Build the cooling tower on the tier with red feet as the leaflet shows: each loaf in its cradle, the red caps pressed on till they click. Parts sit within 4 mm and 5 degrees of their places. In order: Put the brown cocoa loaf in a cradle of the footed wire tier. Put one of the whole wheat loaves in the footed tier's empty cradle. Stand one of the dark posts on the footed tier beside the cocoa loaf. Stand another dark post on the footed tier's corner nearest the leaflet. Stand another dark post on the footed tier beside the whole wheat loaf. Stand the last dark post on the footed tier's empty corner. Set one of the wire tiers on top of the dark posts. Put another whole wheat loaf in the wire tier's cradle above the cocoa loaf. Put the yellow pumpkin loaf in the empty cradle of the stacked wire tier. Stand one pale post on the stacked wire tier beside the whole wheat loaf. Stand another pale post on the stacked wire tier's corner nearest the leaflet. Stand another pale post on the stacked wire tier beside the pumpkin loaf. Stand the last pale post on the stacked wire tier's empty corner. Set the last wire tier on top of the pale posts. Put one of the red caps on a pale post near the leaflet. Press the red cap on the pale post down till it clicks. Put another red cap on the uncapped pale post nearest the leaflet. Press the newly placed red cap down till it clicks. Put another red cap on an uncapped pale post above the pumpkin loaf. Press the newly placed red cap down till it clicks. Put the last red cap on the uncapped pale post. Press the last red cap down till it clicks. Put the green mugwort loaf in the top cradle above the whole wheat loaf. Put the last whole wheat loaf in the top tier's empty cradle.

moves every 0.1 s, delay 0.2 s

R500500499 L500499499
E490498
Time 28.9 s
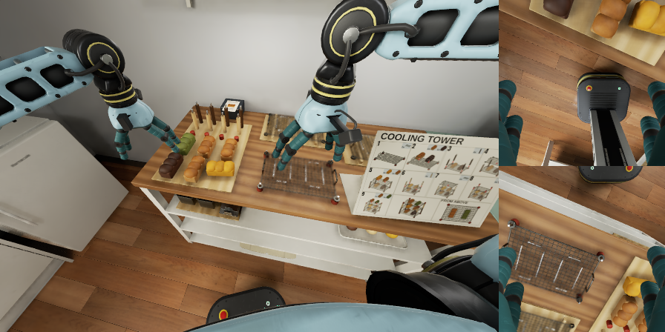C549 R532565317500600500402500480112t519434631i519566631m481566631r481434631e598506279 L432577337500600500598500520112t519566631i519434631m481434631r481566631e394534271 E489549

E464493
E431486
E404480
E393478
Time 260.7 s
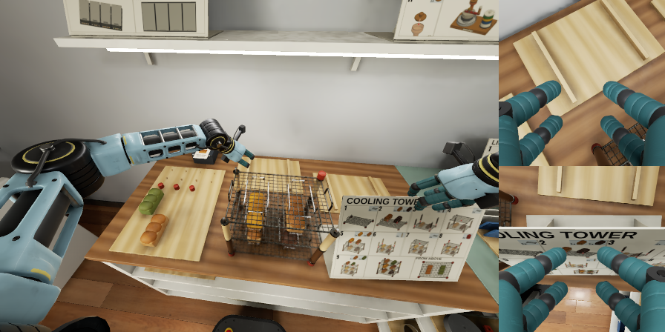C544 R611587312500597525600500499026t518479631i519521631m481521631r481478631e627553226 L488612378535582546580500440036t518526631i519474631m481474631r481526631e410554302 E506544

L435525509500491500500
L434525507500491500500
L434525506500492500500
L434525504500492500500
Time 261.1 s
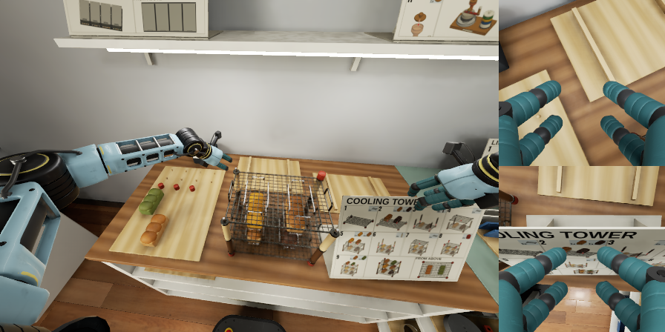C544 R611588312500597525600500499026t518479631i519521631m481521631r481478631e627553226 L466621382530582549586500449036t518526631i519474631m481474631r481526631e401557296 E506544

L435524503500491500500
L434524502500491501500
L435525501500491501500
L436524501500491500500
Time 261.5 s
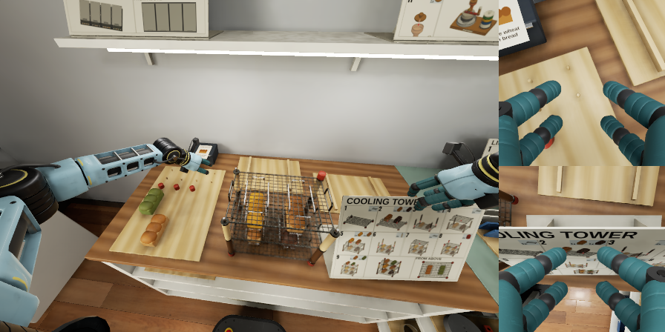C544 R611588312500597525600500499026t518479631i519521631m481521631r481478631e627553226 L443630384525582552591499458036t518526631i519474631m481474631r481526631e394561290 E506544

L441523500500492500500
L449519500500493500500
L459515499501494501500
L470511499500495501500
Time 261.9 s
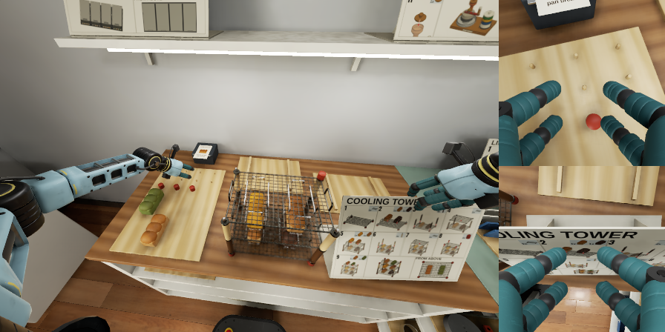C544 R611588312500597525600500499026t518479631i519521631m481521631r481478631e627553226 L422638384520582554594499467036t518526631i519474631m481474631r481526631e391564286 E506544

L480507499
L489504499500498500500
hold
hold
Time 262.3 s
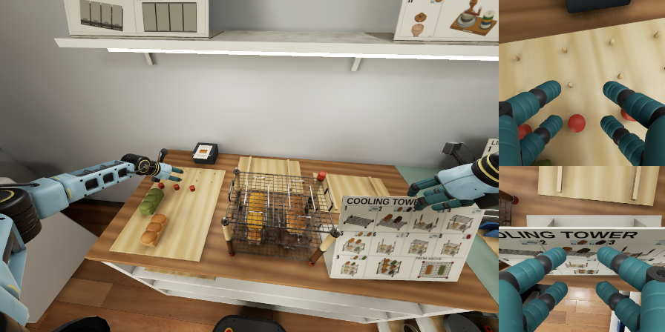C544 R611588312501597525600500499026t518479631i519521631m481521631r481478631e627553226 L411642385517582555596499472036t518526631i519474631m481474631r481526631e390565285 E506544

hold
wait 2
L501499499
L502499499
hold
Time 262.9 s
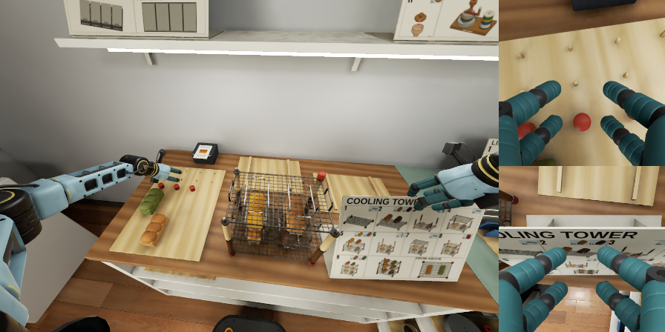C544 R611588312501597524600500499026t518479631i519521631m481521631r481478631e627553226 L411642385516582555596499472036t518526631i519474631m481474631r481526631e390566285 E506544

hold
hold
L500511499e505503505
L500524498e509508508
L500532498
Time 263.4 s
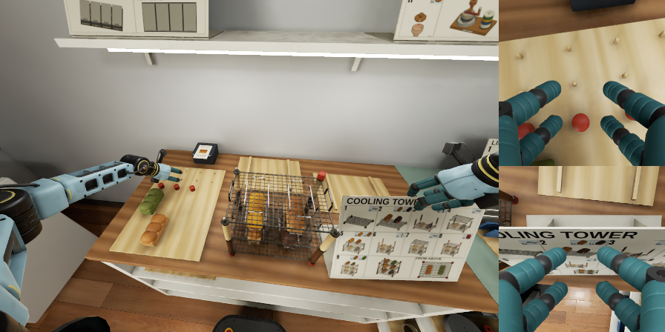C544 R611588312501597524600500499026t518479631i519521631m481521631r481478631e627553226 L411642385516582555596499472036t518526631i519474631m481474631r481526631e390566285 E506544

L499532498
L499526498
L500519498
L500510498
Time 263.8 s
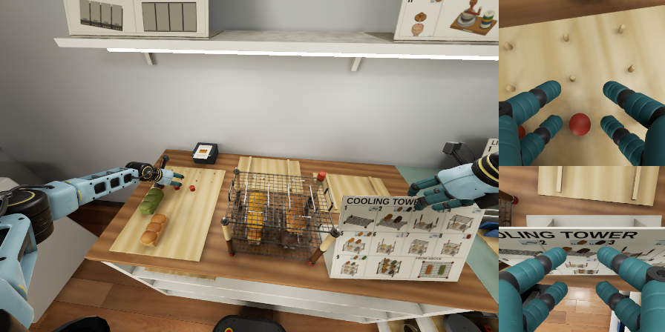C544 R611588312501597524600500499026t518479631i519521631m481521631r481478631e627553226 L411653385517582555596499472036t518526631i519474631m481474631r481526631e394570288 E506544

L500504499
hold
hold
hold
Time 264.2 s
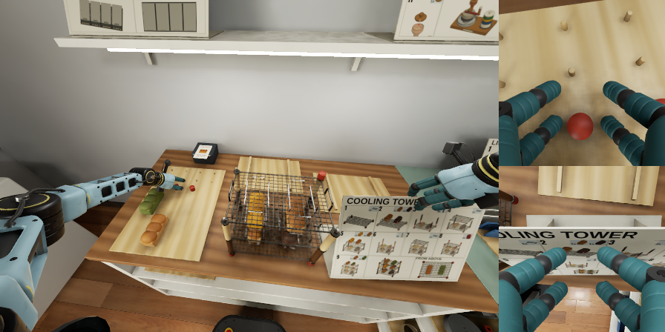C544 R611588312501597525600500499026t518479631i519521631m481521631r481478631e627553226 L411657384516582555596499472036t518526631i519474631m481474631r481526631e395572288 E506544

L499499498t500494500i500505500m500505500r500495500
L499498498
Lt500494500i500505500m500505500r500495500
Lt500495500i500505500m500505500r500495500
Li500505500m500505500r500495500
